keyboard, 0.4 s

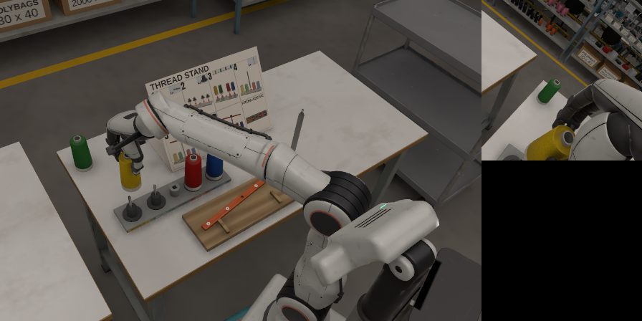R -224 904 790, -1 100 0, -64 -1 77, 41, tips 21 33 176, 34 96 178, 8 96 178, -14 60 80, -31 60 72. Base. Camera 1890, 6 74 67, 100 -8 0

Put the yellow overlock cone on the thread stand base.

> a3 s11 e4 x15
